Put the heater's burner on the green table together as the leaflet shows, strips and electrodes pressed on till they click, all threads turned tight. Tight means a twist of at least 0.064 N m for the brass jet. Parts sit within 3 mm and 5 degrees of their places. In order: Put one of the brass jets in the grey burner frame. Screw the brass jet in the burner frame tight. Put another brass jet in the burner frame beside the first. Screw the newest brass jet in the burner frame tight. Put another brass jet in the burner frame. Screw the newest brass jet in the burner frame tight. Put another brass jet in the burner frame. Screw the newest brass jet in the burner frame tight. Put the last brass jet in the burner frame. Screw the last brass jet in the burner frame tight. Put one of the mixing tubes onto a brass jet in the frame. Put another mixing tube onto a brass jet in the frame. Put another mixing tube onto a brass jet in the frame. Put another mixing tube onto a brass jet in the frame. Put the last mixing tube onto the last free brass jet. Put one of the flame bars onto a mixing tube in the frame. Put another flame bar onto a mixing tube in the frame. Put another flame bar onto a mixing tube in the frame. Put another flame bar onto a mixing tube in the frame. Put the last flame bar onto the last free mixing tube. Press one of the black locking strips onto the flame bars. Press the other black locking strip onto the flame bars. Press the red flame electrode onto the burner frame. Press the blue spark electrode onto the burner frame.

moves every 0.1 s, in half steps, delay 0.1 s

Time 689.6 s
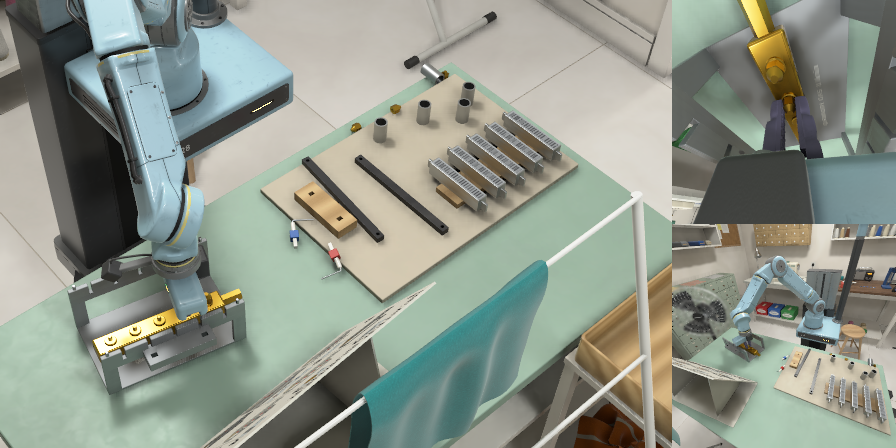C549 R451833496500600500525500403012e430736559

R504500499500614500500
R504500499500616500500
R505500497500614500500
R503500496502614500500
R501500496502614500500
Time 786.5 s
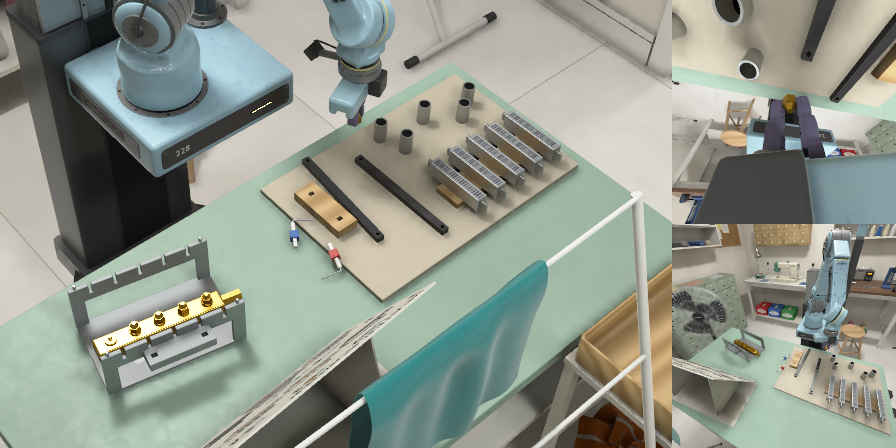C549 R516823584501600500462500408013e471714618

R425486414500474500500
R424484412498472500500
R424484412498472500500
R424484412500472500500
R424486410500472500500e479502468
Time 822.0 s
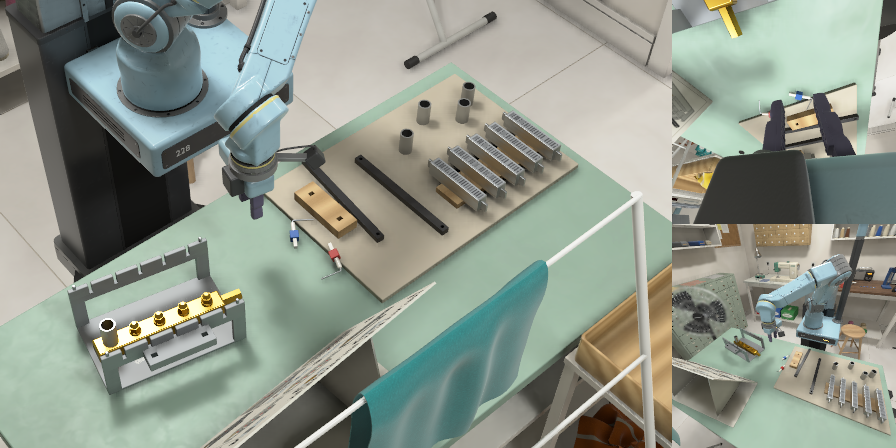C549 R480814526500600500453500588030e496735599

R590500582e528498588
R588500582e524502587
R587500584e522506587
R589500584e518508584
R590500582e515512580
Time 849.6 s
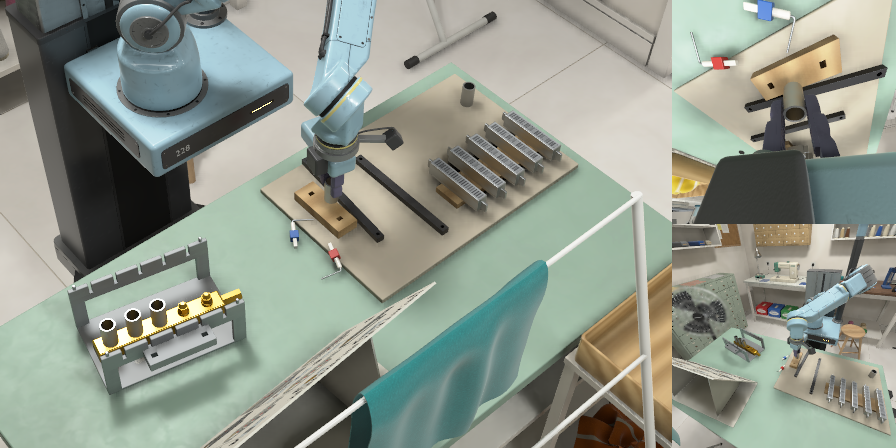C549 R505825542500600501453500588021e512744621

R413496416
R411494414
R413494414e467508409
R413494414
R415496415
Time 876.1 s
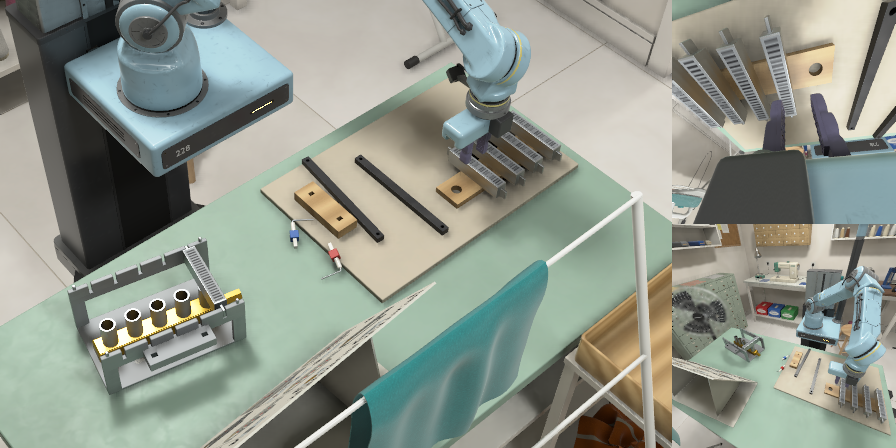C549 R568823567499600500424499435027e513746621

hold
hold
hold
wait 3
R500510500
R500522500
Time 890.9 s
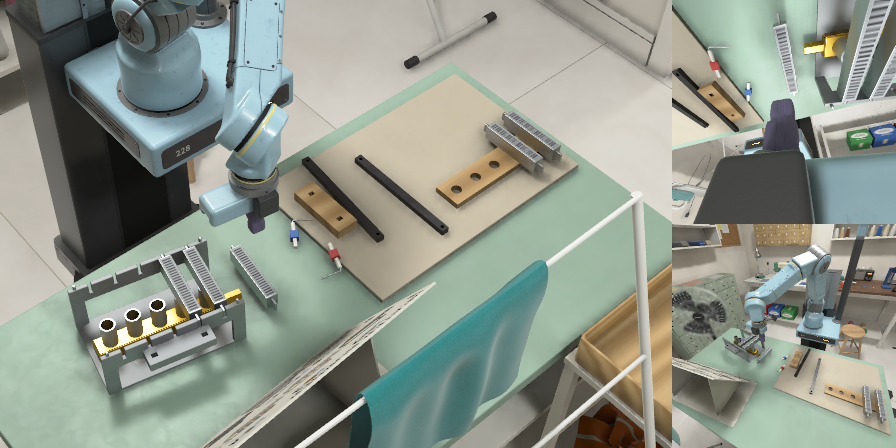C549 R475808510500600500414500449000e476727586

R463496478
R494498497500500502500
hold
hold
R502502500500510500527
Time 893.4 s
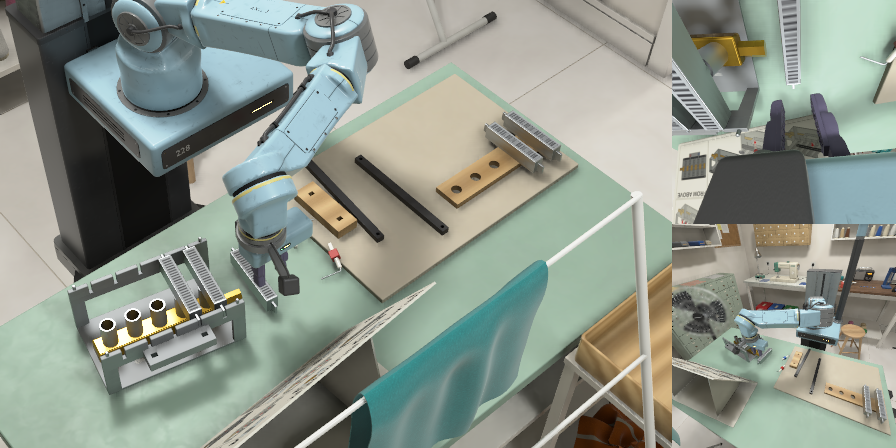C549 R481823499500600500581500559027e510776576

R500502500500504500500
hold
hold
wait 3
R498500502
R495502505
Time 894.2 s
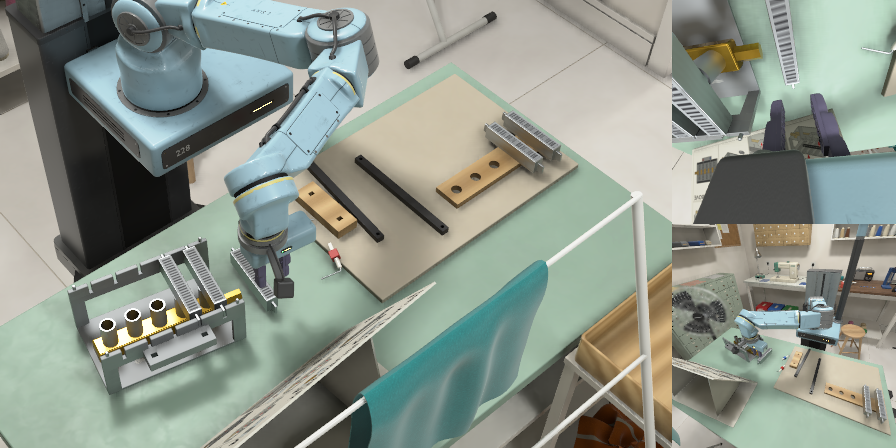C549 R481823499500600500585500553027e511777576

R495504507
R495504507
R494504509
R494504509
R494504509
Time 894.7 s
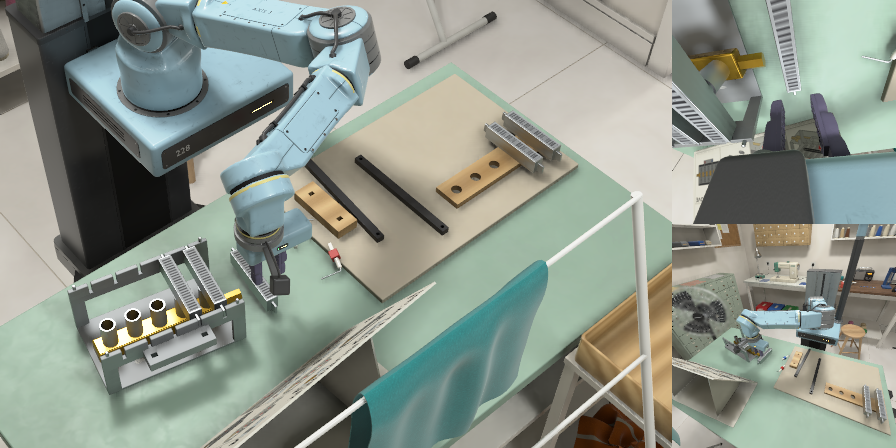C549 R480824501500600500585500553027e511777577

R494504509
R494504509
R495504507
R495506507500498500500
R494506509
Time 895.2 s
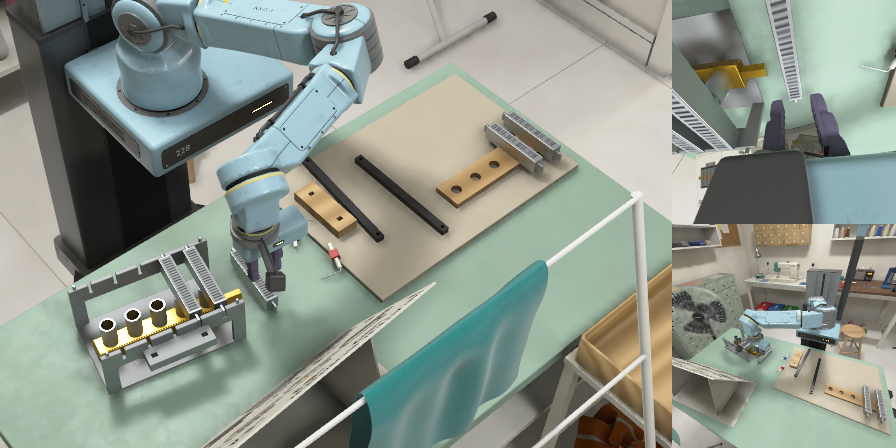C549 R478826504500600500585500553027e512777578

R494504509
R494504509
R492504509
R494504509
R494504509
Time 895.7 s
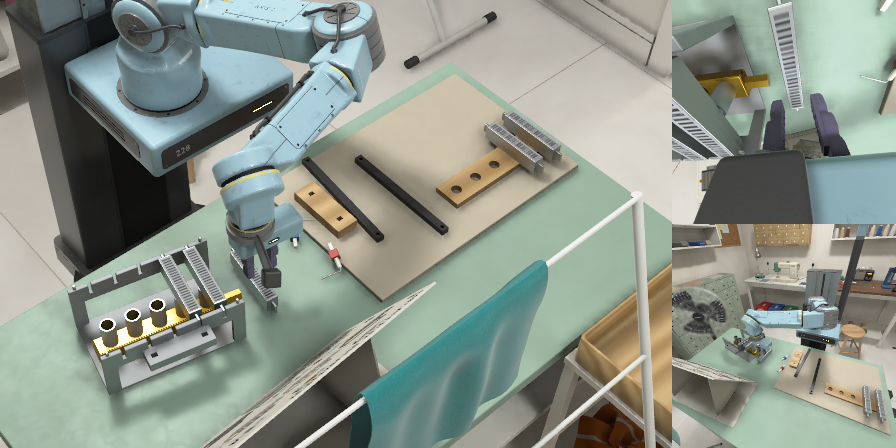C549 R477827506500600500584500554027e513777579

R494504509
R493504507
R495506507
R497508506
R499510504
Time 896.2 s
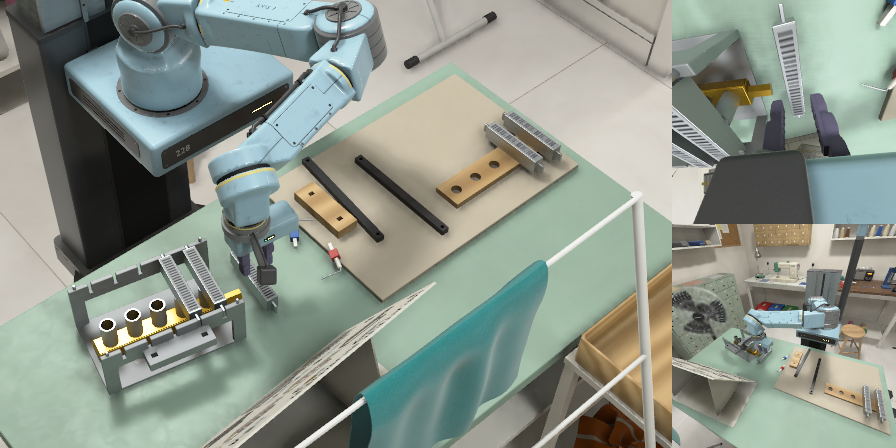C549 R475828508500600500584500554027e514777581

R500512502
R498512502
R498510502
R497510504
R499510504
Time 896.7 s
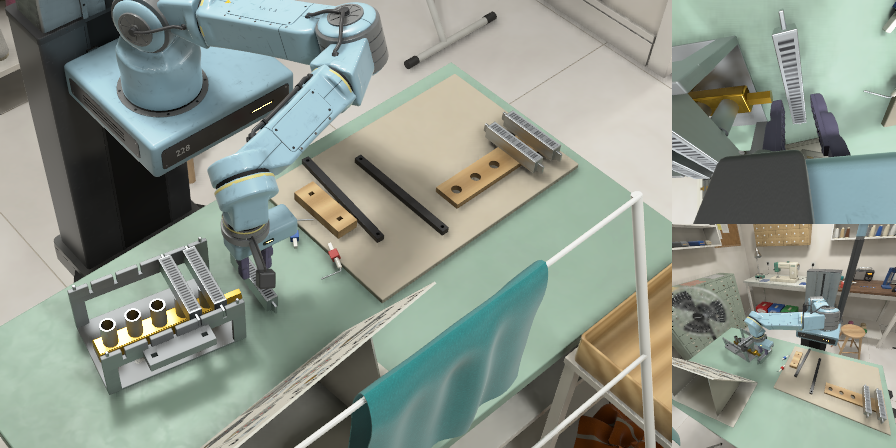C549 R475831509500600500584500554027e515778581

R498512502
R498512502
R497512504
R499510504
R500510502
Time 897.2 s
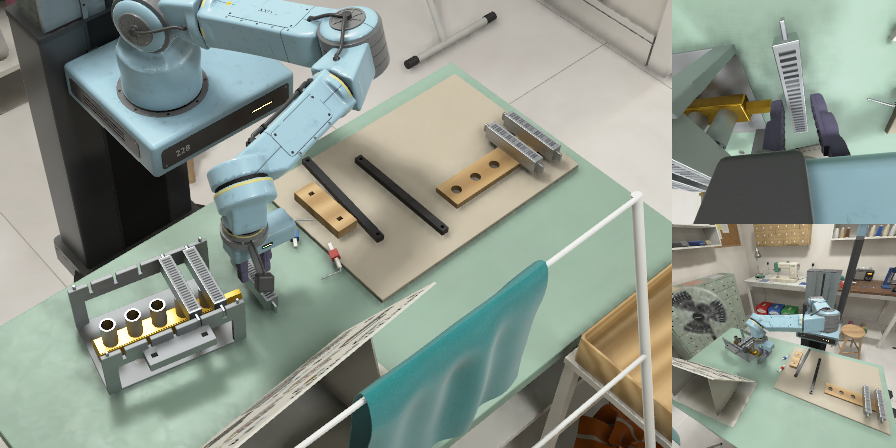C549 R474834510500600500584500554027e515780581

R500510500
R500510500
R498512500
R498510500
hold
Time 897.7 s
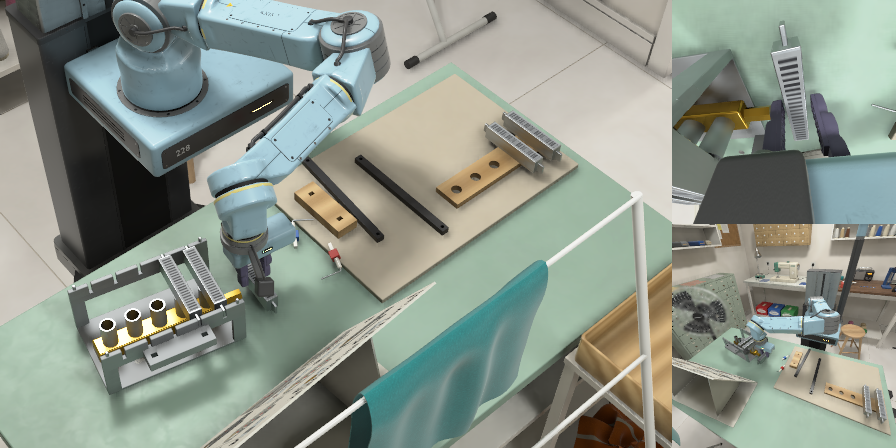C549 R474837510500600500584500554027e516782581

hold
R502500500e502508500
R504500501500498500473
hold
hold
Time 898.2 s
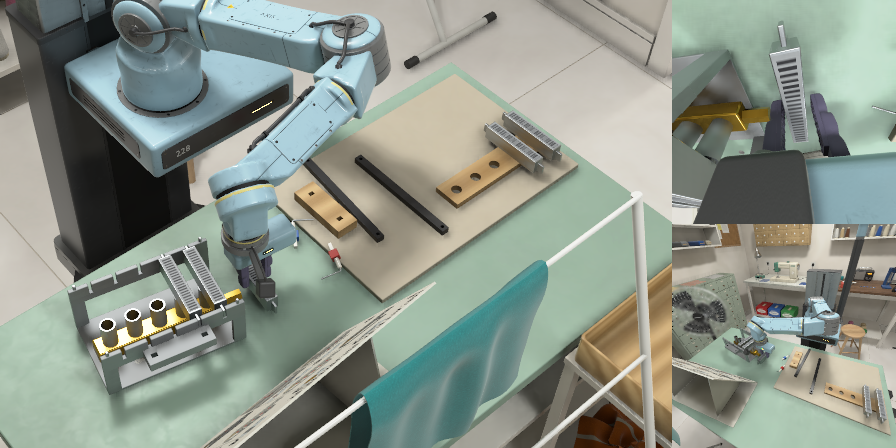C549 R475838510500600500584500555024e516784581

hold
hold
hold
hold
hold
R500488500
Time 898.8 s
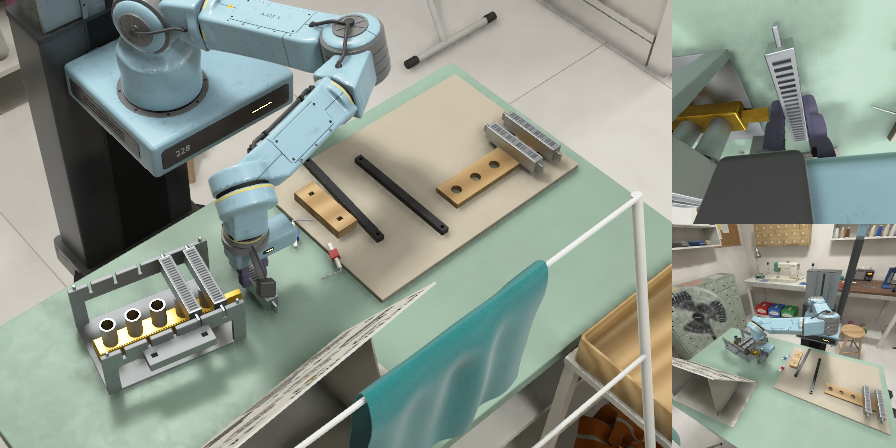C549 R475838510500600500584500555019e516784581

R500472500
R500446500
R500422500
R496402499500492500500
R493392495500478500500
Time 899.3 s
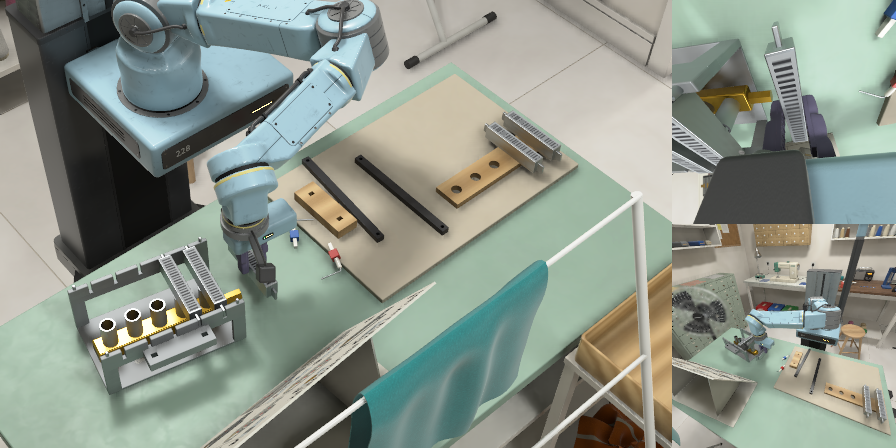C549 R474827510500600500584500555019e514775582

R480416486500446500500e456416499
R471450481500416500500e449424489
R467480478500404500500e446434485
R467492478500398500500e444442482
R467500478500400500500
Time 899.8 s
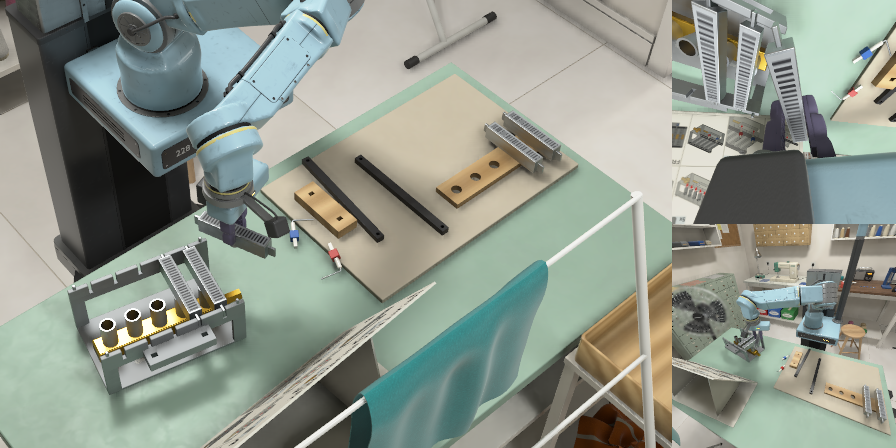C549 R468809506500600500539500592019e502753581

R467500478500402500500
R467498478500400500500
R467498478500398500500e443464480
R467500478500400500500e445472479
R467500478500398500500e441474480
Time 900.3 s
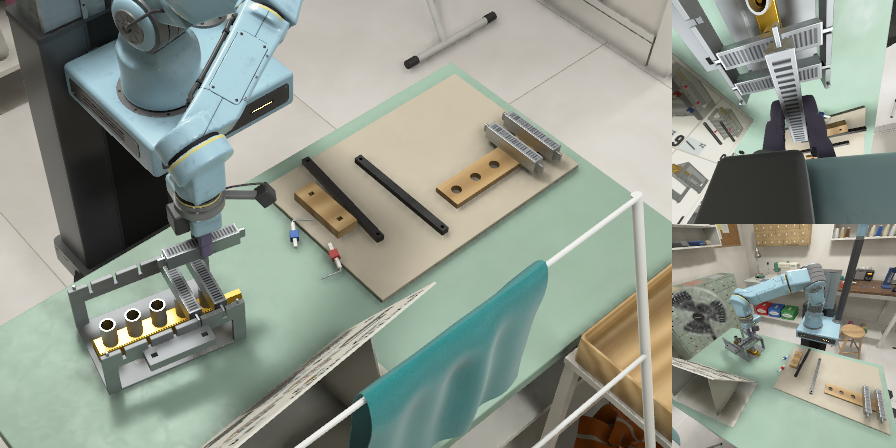C549 R459809501500600500447500585019e486741576

R465500478500400500500e441476480
R467500478498402500500e444480480
R467500478498400500500
R467502478500400500500
R471510481500412500500
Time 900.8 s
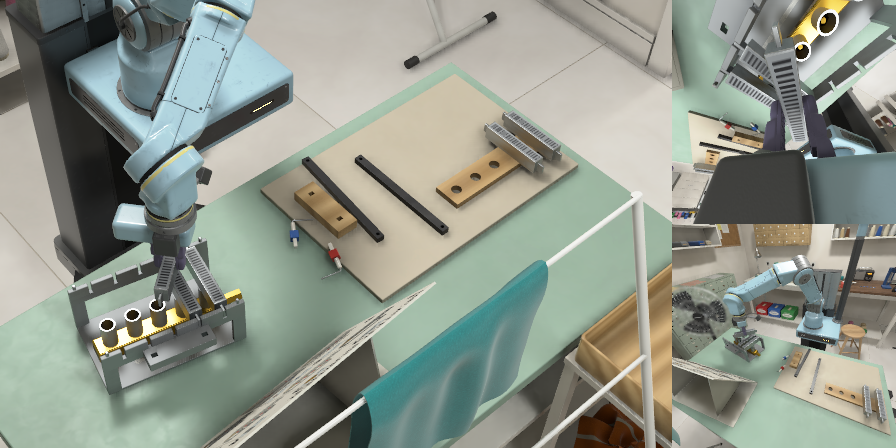C549 R450809495500600500400500505019e469735570

R476522484498428500500
R487526492498456500500
R494526497500486500500
R500516500500498500500
hold
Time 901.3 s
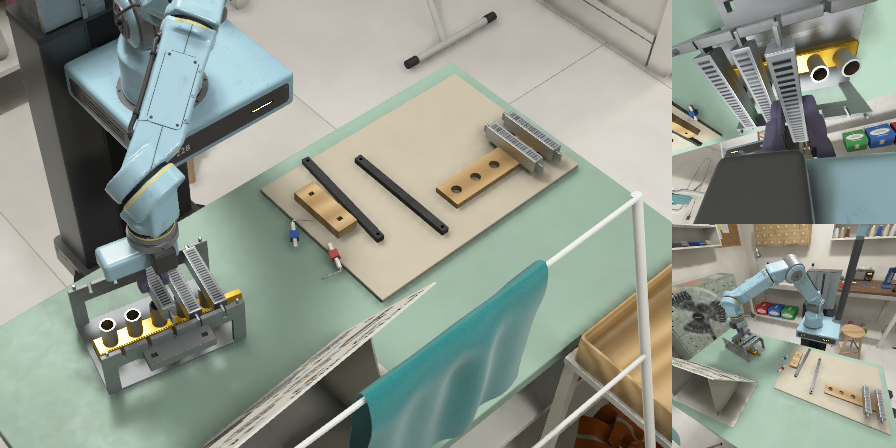C549 R445814491500600500412500453019e461735566

hold
hold
hold
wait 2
R500508500
R500518500
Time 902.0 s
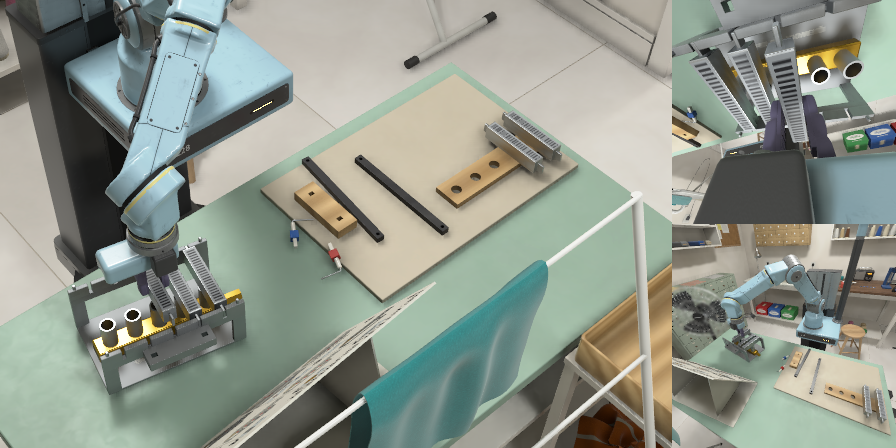C549 R445815491500600500412500453019e461735566

R500526500
R500526500
R500522500e511512494
R500514500e511508498
R500508500e504502499
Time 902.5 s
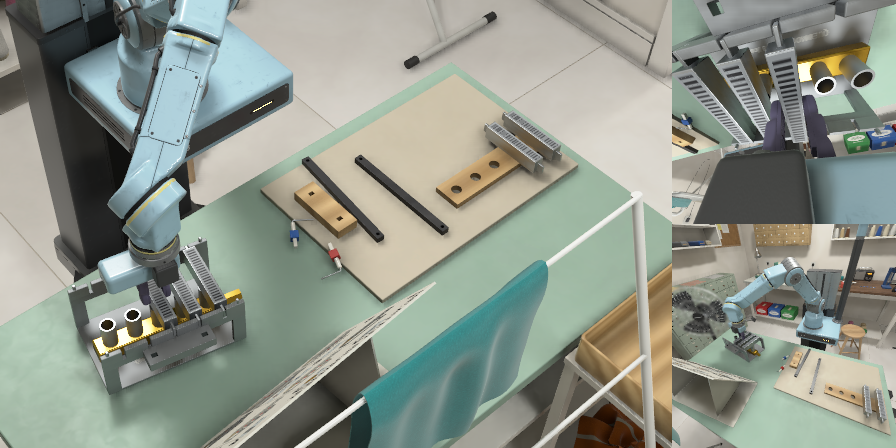C549 R445821491500600500412500453019e462738564

hold
hold
hold
R500502500502500502510
R500502500502500502508
hold
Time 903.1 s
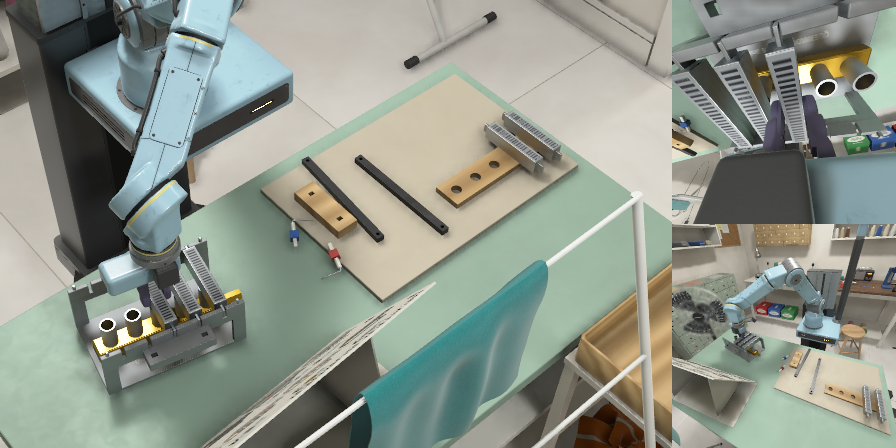C549 R445822491500600499412500453019e463738564

hold
hold
hold
hold
hold
R500494500
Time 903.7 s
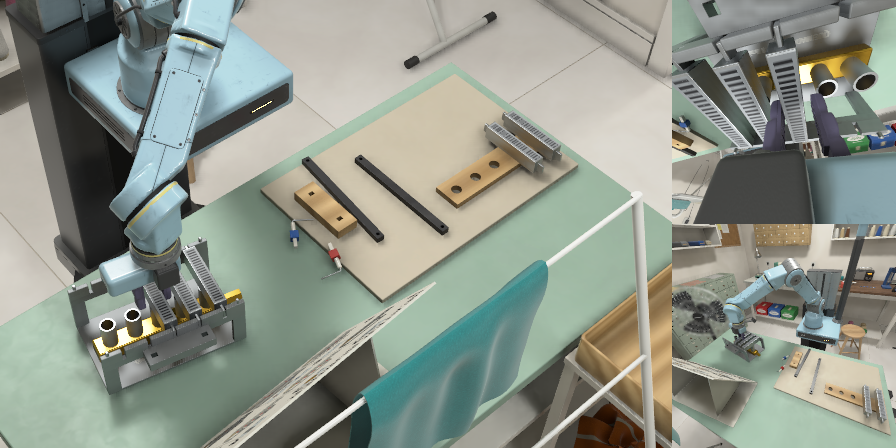C549 R445822491500600500412500453027e463738563

R502482502
R504460503
R506438503
R526438516500498500500
R558460538
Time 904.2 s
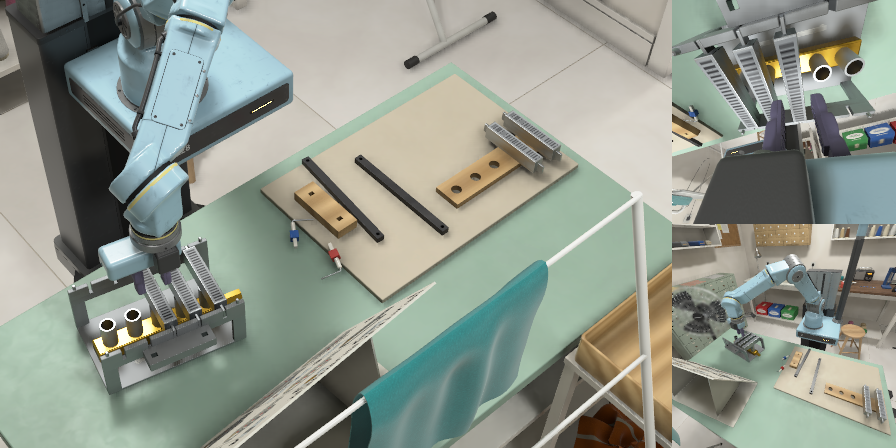C549 R446812492499600500412499453027e462735566

R586484555500496500500
R597500563
R598508565500496500500e543482558
R597512565500494500500e542488554
R600512566e540490553
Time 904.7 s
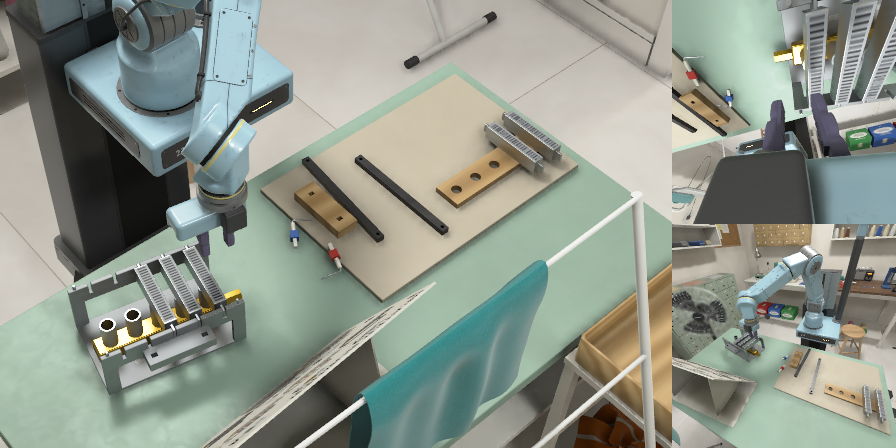C549 R470810507500600500414499450027e471728581

R600512566500496498500e538492551
R598512565502496500500
R597510565502496500500
R598512565500494500500
R598512565
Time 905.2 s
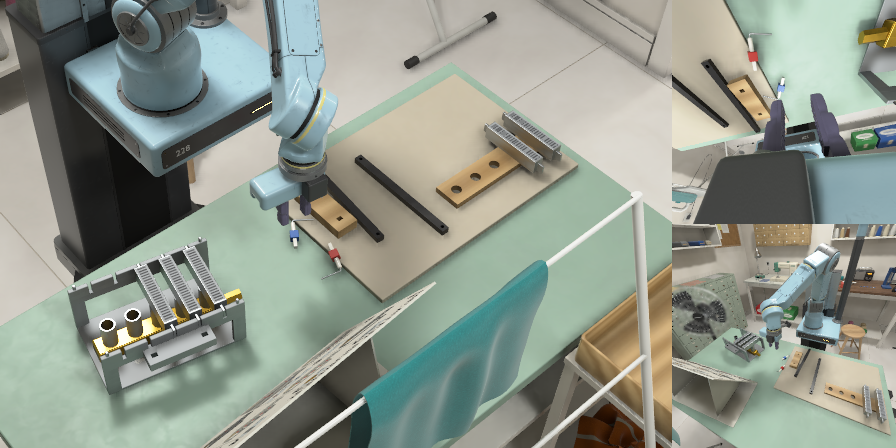C549 R497813525500600500416500446027e481726595

R600512566500496500500
R599510563500496500500e540512541
R598512565500496498500e542516542
R598512565500496498500
R597512563502494500500
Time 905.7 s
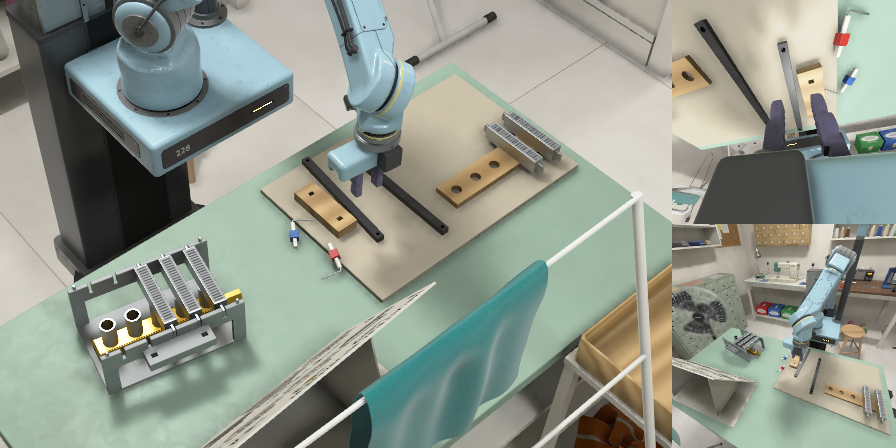C549 R525816542500600500418500443027e492728607

R600512566
R600512566500496500500
R598510565498496500500
R600512566500494500500e545538536
R600512566e545544532
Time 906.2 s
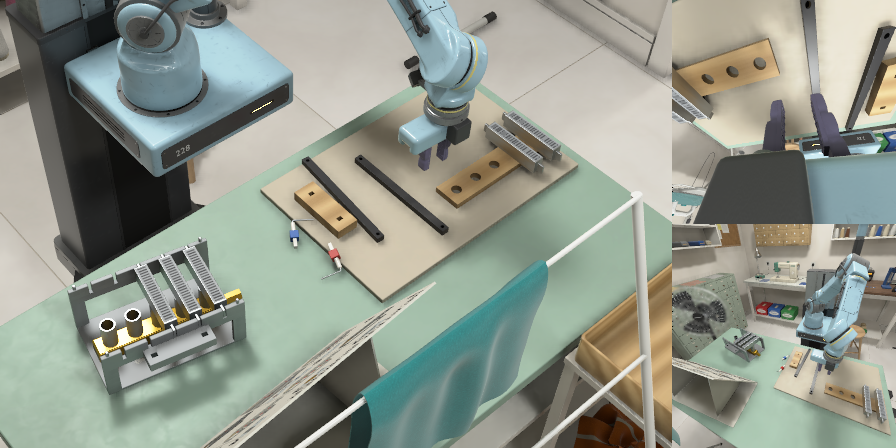C549 R552819560499600500420499440027e503735616

R600512566500496498500e544546528
R598512565500496498500
R593512562500496500500
R582510552500496500500
R562508541500496498500
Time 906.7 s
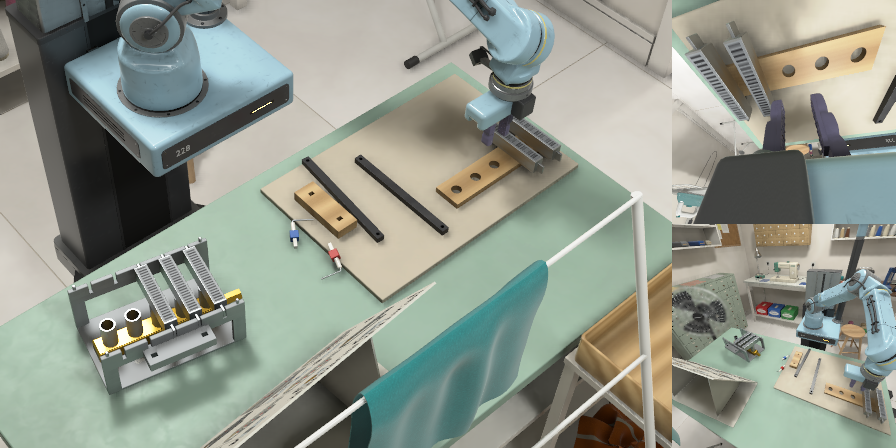C549 R579822577499600500423499436027e515748623

R540506527
R522502514
hold
R502500500
hold
hold
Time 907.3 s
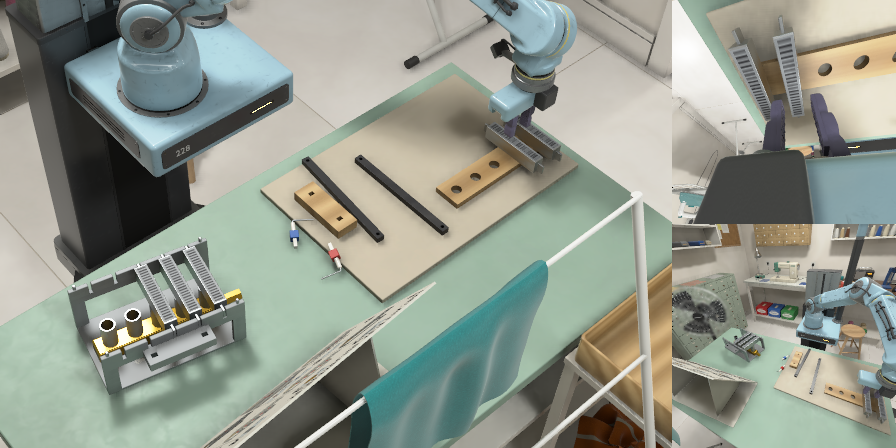C549 R587823582500600500424500435027e519755624

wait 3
R500510500
R500522500
R500538500
R498548500
R498542500
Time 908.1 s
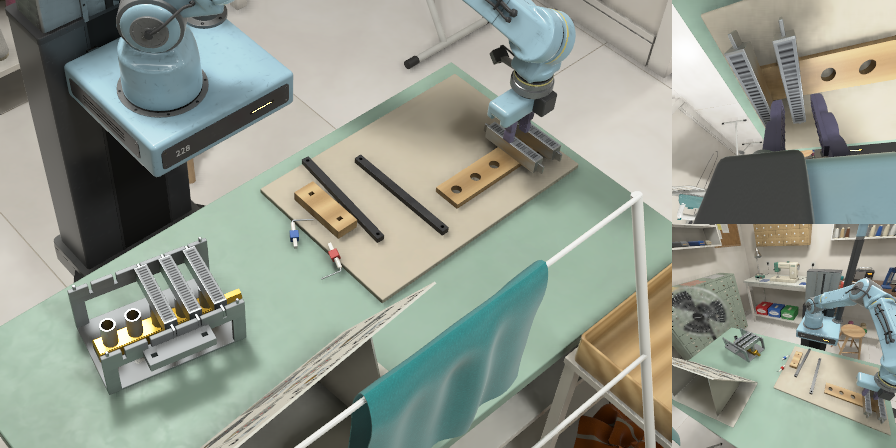C549 R587828582500600500424500435027e520756624

R500528500
R500512498
R498504498
hold
hold
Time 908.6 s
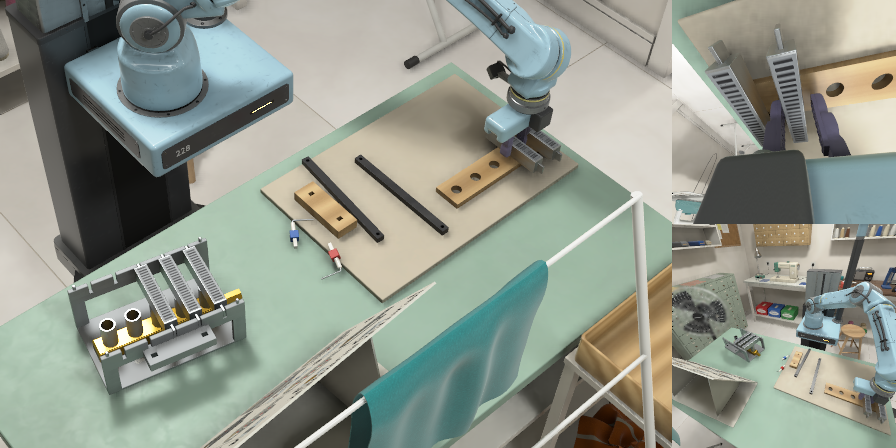C549 R587834581500600500424500435027e521759623

R500500500500500500473
hold
hold
hold
hold
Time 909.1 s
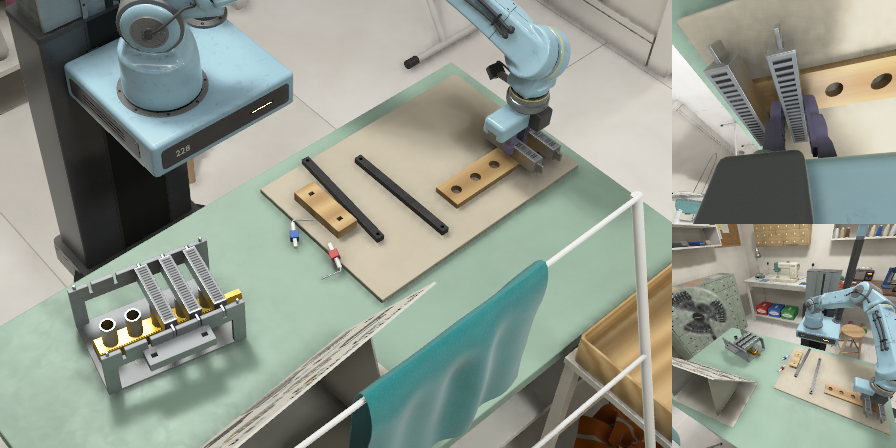C549 R587834581500600500424500435019e521759623

hold
hold
hold
R500488500
R498472500
R491452494
